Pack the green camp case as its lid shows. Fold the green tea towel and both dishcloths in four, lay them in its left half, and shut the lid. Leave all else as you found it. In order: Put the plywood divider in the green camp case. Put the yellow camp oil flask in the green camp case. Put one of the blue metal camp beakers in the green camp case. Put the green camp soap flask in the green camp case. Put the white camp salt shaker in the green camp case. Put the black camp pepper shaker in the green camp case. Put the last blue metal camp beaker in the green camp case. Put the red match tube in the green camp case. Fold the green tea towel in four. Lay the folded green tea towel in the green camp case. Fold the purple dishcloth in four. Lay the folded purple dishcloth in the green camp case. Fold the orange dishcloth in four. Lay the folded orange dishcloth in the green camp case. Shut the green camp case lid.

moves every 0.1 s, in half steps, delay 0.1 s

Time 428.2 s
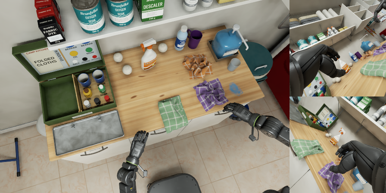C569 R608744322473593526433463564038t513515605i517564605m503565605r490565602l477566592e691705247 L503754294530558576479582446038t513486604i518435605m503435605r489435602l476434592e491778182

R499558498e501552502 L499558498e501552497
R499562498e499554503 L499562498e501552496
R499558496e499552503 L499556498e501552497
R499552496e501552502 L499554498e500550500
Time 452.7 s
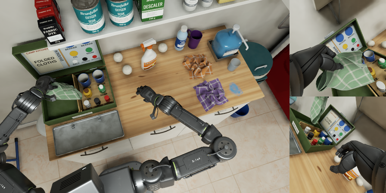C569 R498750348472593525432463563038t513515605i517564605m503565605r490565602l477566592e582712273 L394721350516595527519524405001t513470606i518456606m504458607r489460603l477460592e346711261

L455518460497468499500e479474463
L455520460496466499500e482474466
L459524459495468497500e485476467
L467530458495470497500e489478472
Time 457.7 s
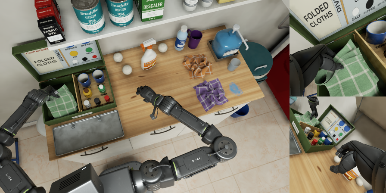C569 R498751348472593525432463563038t513515605i517564605m503565605r490565602l477566592e582711273 L375772358525597497545485412001t513470606i518456606m504458607r489460603l477460592e350713267

L490528528497506499500
L492532526497506499500
L492532526497506499500
L490532527500506500500
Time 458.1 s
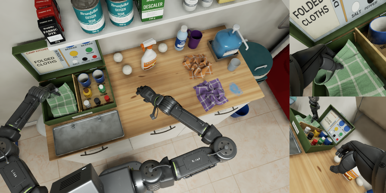C569 R498750348472593525432463563038t513515605i517564605m503565605r490565602l477566592e582712273 L374778364526596494541483411001t513470606i518456606m504458607r489460603l477460592e355717272

L491528524500506500500
L492524521
L495518516502504499500
L495514510
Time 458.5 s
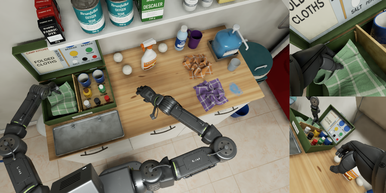C569 R498750348472593525432463563038t513515605i517564605m503564605r490565602l477566592e582712273 L372783368526596492538482409001t513470606i518456606m504458607r489460603l477460592e360721276

hold
hold
L499500498501500502500
hold
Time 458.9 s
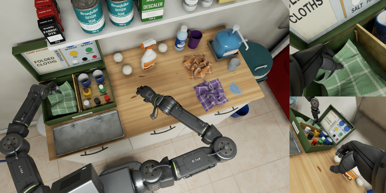C569 R498750348472593525432463563038t513515605i517564605m503565605r490565602l477566592e582712273 L372784370526596493537483409001t513470606i518456606m504458607r489460603l477460592e362723277

hold
hold
hold
L499498498500504500500
L499498498500508500500
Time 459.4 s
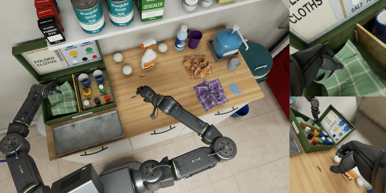C569 R498750348472593525432463563038t513515605i517564605m503565605r490565602l477566592e582712273 L372784370526596493537483409001t513470606i518456606m504458607r489460603l477460592e362723277

L498500501500512500500
L498500501500514500500
L498500501500516500500
L498498501500514500500
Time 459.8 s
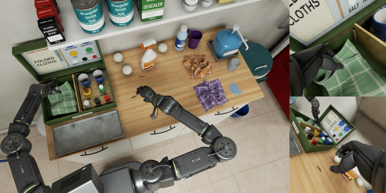C569 R498750348472593525432463563038t513515605i517564605m503565605r490565602l477566592e582712273 L372785370525596490531483406001t513470606i518456606m504458607r489460603l477460592e363724278

L497498499500512500500
L499498498500508500500
hold
hold
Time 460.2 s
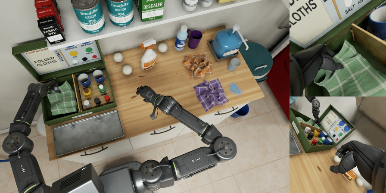C569 R498750348472593525432463563038t513515605i517564605m503565605r490565602l477566592e582712273 L371784371524596488524482405001t513470606i518456606m504458607r489460603l477460592e364725279

hold
Lt504464482
Lt502475489i499510495m499504496r500496500l498495501
Lt500496497i500492501m499489500r499485500l498486501
Lt500512498i500484499m499484499r500482500l500478500
Lt500516499i499482499m500482499r500483499
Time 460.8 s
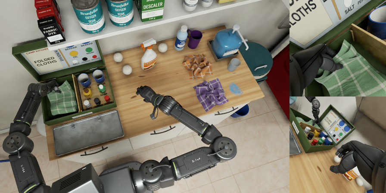C569 R498750348472593525432463563038t513515605i517564605m503565605r490565602l477566592e582712273 L371784371524596488524483404004t513468605i518451607m503451606r488451603l475451593e364725279

Lt500516500m500488499r501490499l502489499
Lt500507500i500495499m500495499r501494499l501495499
Lm500499500r501498500
Li500501500
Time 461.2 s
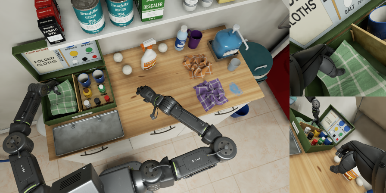C569 R498750348472593525432463563038t513515605i517564605m503565605r490565602l477566592e582712273 L371784371524596488524483404035t513484604i518437605m503437605r489438602l477436592e364725279

hold
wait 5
L497494499
L497490503
L497482505
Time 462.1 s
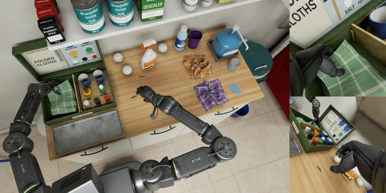C569 R498750348472593525432463563038t513515605i517564605m503565605r490565602l477566592e582712273 L371784371524596488524483405035t513484604i518437605m503437605r489437602l477436591e365725279

L498474507
L496464508
L496458508
L496450506
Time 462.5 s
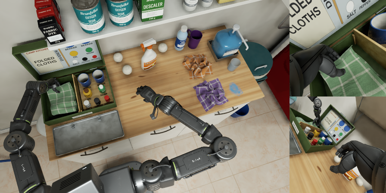C569 R498750348472593525432463563038t513515605i517564605m503565605r490565602l477566592e582712273 L371780373524596488524483404035t513484604i518437605m503437605r489437602l477436591e366723280

L499446503
L499438496
L501432491e489458497
L503428482e477456487
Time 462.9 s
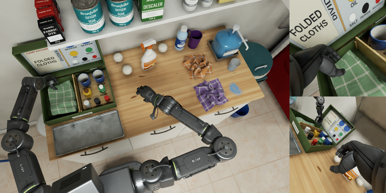C569 R498750348472593525432463563038t513515605i517564605m503564605r490565602l477566592e582712273 L371770373524596489524483404035t513484604i518437605m503437605r489437602l477436591e366719281

L505432475
L504452480
L500476487
hold
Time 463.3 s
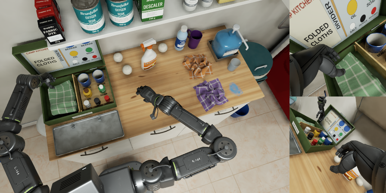C569 R498750348472593525432463563038t513515605i517564605m503564605r490565602l477566592e582712273 L371760371524596489524483404035t513484604i518437605m503437605r489437602l477436591e362712278

hold
hold
R480494502499502498500 L506488487506502504500t500502500i500498500m500498500r500498500l500498500
R458488507497504497500 L514474479511506507500
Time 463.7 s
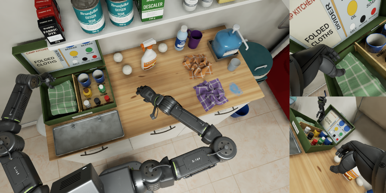C569 R498751348472593525432463563038t513515605i517564605m503564605r490565602l477566592e582712273 L371759371524596489524483404035t513484604i518437605m503437605r490437602l477436591e362712278

R431480514496506495500 L521458468517510513500
R414476520496510495500 L525450462520512515500
R404476523496510495500 L534448455522512516500
R403478526496512495500 L541452453524512515500
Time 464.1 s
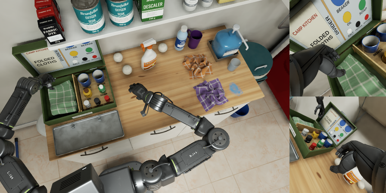C569 R487748351476594524433467566038t513515605i517564605m503565605r490565602l477566592e578716284 L375752366516599498520494402038t513486604i518436605m503435605r489436602l477434591e355708272

R404480527496512495500 L553460449524514515500
R404484529496514495500 L560470447523516513500e474482464
R403486532497514497500 L569476446523516511500e479482469
R405488531497514497500 L572482445520516510500
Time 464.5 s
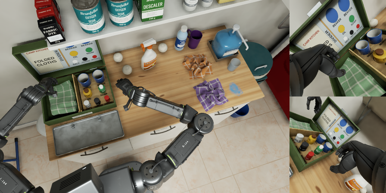C569 R470745356481596522437471572038t513515605i517564605m503565605r490565602l477566592e565721302 L384746358506599511511511401038t513486604i518435605m503435605r489436602l477434591e348704263

R413490529497512497500e407506569 L569488448518516511500
R422492526497512497500e413500556 L562490452518514509500
R439494520499510498500e435494540 L549490463515510506500
R456494512e448500528 L537492473509508503500
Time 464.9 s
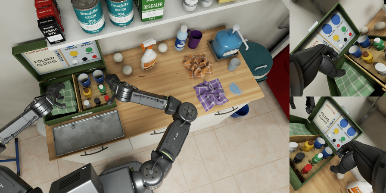C569 R455743362484597521443474578038t513515605i517564605m503565605r490565602l477566592e549722314 L396744350501597523501523403038t513486604i518435605m503435605r489436602l477434591e346702259

R477498506500504500500e473498515 L522496484
Re485500507
hold
hold
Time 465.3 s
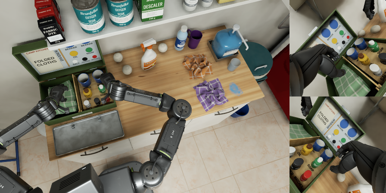C569 R450743363485597521445474579038t513515605i517564605m503565605r490565602l477566592e542722318 L399743348501597526498526403038t513486604i518435605m503435605r489436602l477434591e345702259

R501498497
hold
L499498498501500502500
R502498499
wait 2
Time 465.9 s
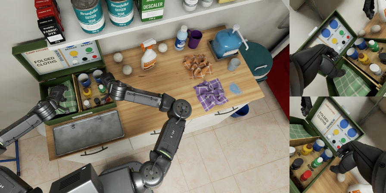C569 R450743363485597521445474579038t513515605i517564605m503565605r490565602l477566592e542722318 L399743348501597526498526403038t513486604i518435605m503435605r489436602l477434591e345702259

hold
hold
B499497500
B498492500
L503498497 B496485500
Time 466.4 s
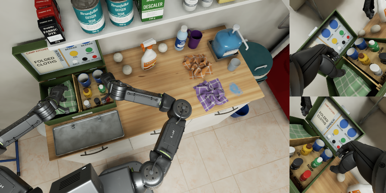C569 R451743363485597521445474579038t513515605i517564605m503565605r490565602l477566592e543722318 L399743348500597526498526403038t513486604i518435605m503435605r489436602l477434591e346702259

B495479500
B493474500
B492468500
B491463500
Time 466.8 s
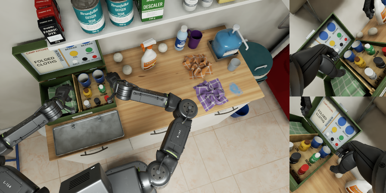C569 R459743364485597521445474579038t513515605i517564605m503565605r490565602l477566592e551722318 L408743348501597526498526403038t513486604i518435605m503435605r489436602l477434591e354702259

B490458500
B488453500
B486448500
B486444501
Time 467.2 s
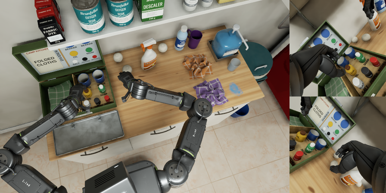C569 R477743365485597521445474579038t513515605i517564605m503565605r490565602l477566592e569722319 L425743349501597526498526403038t513486604i518435605m503435605r489436602l477434591e372702260

B485441500
B484438500
B483435500
B483432501
